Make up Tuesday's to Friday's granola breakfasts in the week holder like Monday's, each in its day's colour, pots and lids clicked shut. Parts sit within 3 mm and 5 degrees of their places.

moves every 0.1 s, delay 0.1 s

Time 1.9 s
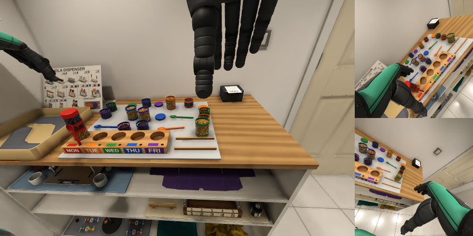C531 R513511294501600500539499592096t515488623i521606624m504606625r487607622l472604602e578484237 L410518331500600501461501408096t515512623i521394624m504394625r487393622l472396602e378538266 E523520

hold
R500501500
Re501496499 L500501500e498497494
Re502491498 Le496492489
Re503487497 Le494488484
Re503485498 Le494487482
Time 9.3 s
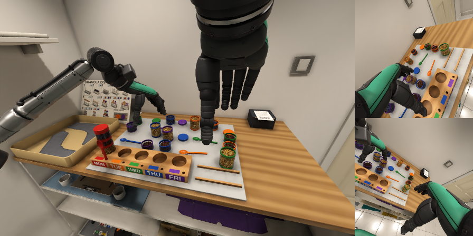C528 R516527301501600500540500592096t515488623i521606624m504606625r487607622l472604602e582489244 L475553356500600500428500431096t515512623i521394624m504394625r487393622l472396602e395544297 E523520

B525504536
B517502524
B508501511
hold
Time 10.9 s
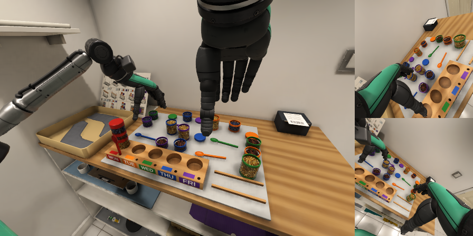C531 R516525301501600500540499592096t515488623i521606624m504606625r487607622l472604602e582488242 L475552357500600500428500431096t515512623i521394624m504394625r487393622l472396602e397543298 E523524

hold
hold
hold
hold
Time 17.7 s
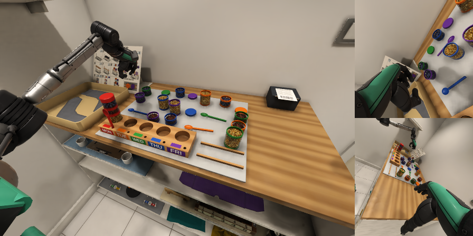C538 R633557289482597517431475568096t515488623i521606624m504606625r487607622l472604602e623532196 L441561407463591518456500410010t518471606i518435608m506457574r490460566l479461560e408543308 E523531

L499550500
L500551499
L501551499
L501549500
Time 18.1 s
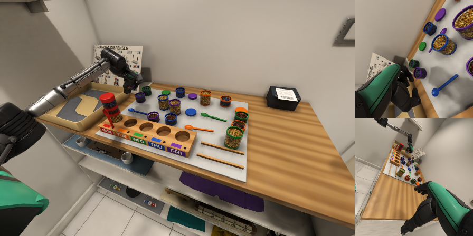C538 R633557289482597517431476568096t515488623i521606624m504606625r487607622l472604602e623532196 L441580407463591518456500410010t518471606i518435608m506457574r490460566l479461560e406548305 E523531

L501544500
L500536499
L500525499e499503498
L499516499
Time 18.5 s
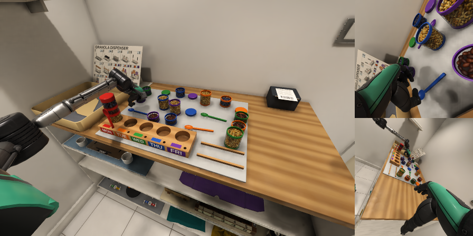C538 R633557289482597517431476568096t515488623i521606624m504606625r487607622l472604602e623532196 L442598407463591517456499410010t518471606i518435608m506457574r490460566l479461560e405553304 E523531

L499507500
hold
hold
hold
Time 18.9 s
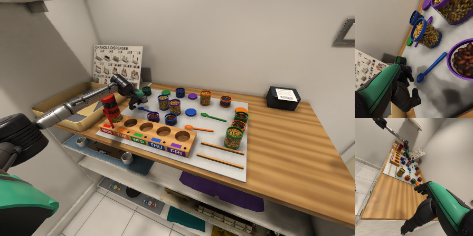C538 R633557289482597517431476568096t515488623i521606624m504606625r487607622l472604602e623532196 L441600407463591518456500410010t518471606i518435608m506457574r490460566l479461560e405554304 E523531

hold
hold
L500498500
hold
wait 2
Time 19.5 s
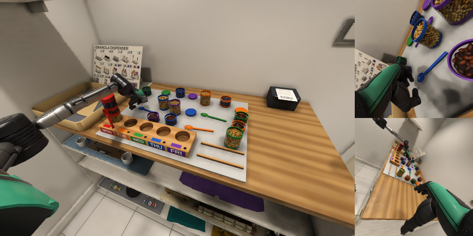C538 R633557289482597517431476568096t515488623i521606624m504606625r487607622l472604602e623532196 L441599407463591518456500410010t518471606i518435608m506457574r490460566l479461560e405553304 E523531

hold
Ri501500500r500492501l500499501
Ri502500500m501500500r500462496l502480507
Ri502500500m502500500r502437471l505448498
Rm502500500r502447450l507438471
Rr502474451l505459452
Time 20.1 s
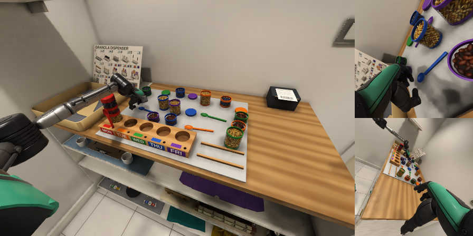C538 R633557289482597517431476568096t515488623i523605624m505606625r488553606l475566607e623532196 L441600407463591518456500410010t518471606i518435608m506457574r490460566l479461560e405553304 E523531

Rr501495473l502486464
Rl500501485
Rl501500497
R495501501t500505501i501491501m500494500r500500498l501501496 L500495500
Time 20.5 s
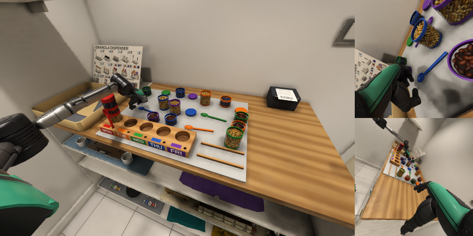C538 R633557289482597517431476568096t515488623i523606624m506606625r490540568l478539563e623532196 L441600407463591518456500410010t518471606i518435608m506457574r490460566l479461560e405553304 E523531

R488502504t500511501i501486501m500489500 L500487500500501500500
R476504508t500511501i500486500m500488500 L500476500499505498500
R463507511499499499500t500512500i500496500m500488500l500500499 L500466499498510496500
R453509514498499498500t500505500i500496500m500495500 L499461498497514494500
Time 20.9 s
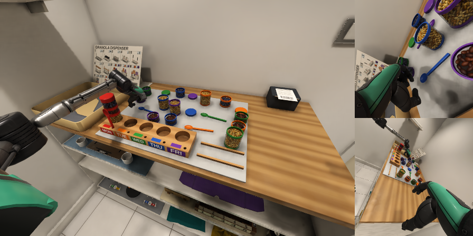C538 R628558291483597517431476568082t515497624i524592625m506596625r490540566l479539560e623532195 L442595407464592518454500411010t518471606i518435608m506457574r490460566l479461560e405552304 E523531

R449510516498498497500t500505500i500498500m500495500 L498462497497516493500
R447510517497498497500t500510500i500492500m500496499r500501499l500500499 L499465497496517493500
R447511518497498497500t500502500i500499500m500498500r500501500l500499500 L500466495496517493500
R447511518497498497500e501494518 L502466493496517493500
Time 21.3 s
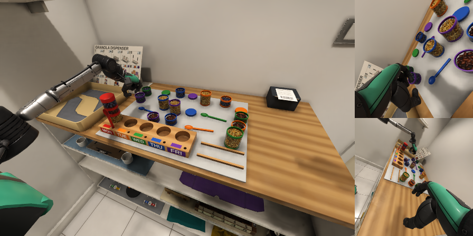C538 R606562298487598512428482567064t515508624i524586625m506588625r490540565l479539559e623533198 L442578406478595521433501425010t518471606i518435608m506457574r490460566l479461560e403547303 E523531

R447511517498498497500r500500501e500492521 L501467491496517493500
R447510517498498497500 L502468488496518493500
R447510517497498497500l500501500 L503471484496518493500
R447510517497498497500 L505473481496517493500
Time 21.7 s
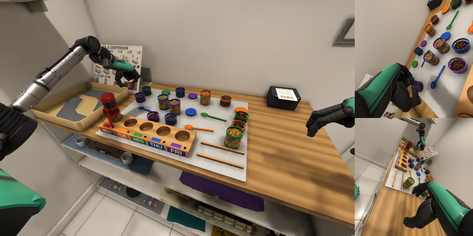C539 R587566305490599509426487566068t515505624i524588625m506588625r490540566l478538560e623530205 L443566402491598519419504441010t518471606i518435608m506457574r490460566l479461560e404545304 E523531

R447511517498498497500e493489536 L506477477496517493500
R447511517498498497500l501500500 L507481474496517493500
R447511517498498497500 L508485471496517493500
R447513516497498497500 L508491470496517493500
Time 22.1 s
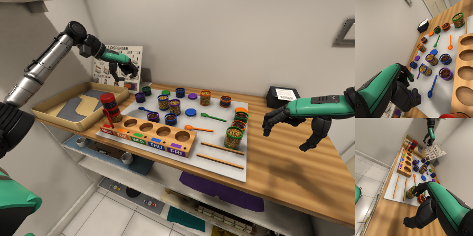C538 R566571312495600504423493564068t515505624i524588625m506588625r490540566l478539560e620527220 L445557393505599516408510463010t518471606i518435608m506457574r490460566l479461560e403543304 E523531

R449514516498498497500e481491542 L509495469496518493500
R454514515499498498500e480492537 L509497469496517493500e492501494
R462514513499499498500 L509499468495517493500
R473513509 L509499468496515494500
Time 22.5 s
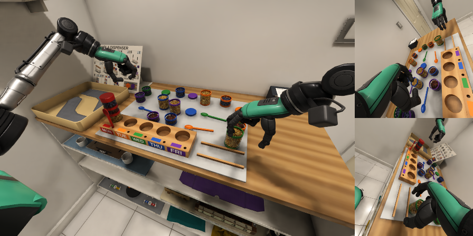C539 R543577319499600500421499561068t515505624i524588625m506588625r490540566l479539560e611523240 L450553378518598507402519489010t518471606i518435608m506457574r490460566l479461560e400543301 E523531

R484513504 L509503468496512495500
R493509501 L508506474497508497500
R497503500 L506508483
L503508491
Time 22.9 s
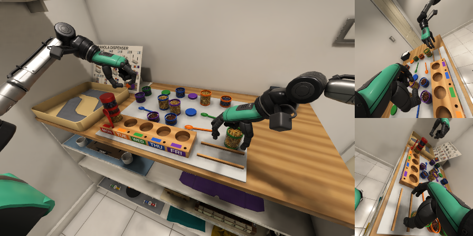C538 R537582322500600500421501562068t515505624i524588625m506588625r490540566l479539560e609524244 L453554367524597500403524502010t518471606i518435608m506457574r490460566l479461560e396544298 E523531

L501505497
L500502499500501500500
hold
hold
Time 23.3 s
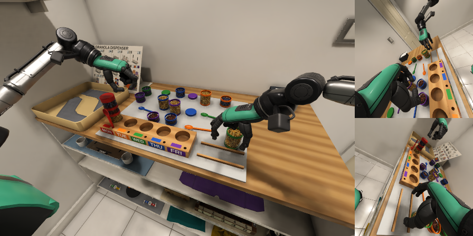C538 R537582322500600500421500562068t515505624i524588625m506588625r490540566l479539560e609524244 L454557365524597500403524504010t518471606i518435608m506457574r490460566l479461560e395545296 E523531

hold
R500500500
B502505500
B505514500
B509525500
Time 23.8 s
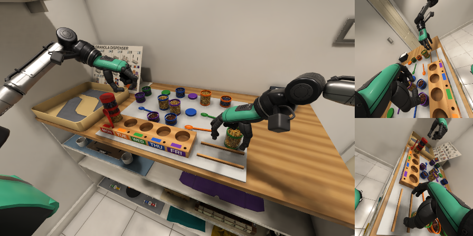C538 R537582322500600500421500562068t515505624i524588625m506588625r490540566l479539560e608524246 L454556365524597500403524504010t518471606i518435608m506457574r490460566l479461560e393545297 E523531

B513534501
B516544501
B519551501
B521558501
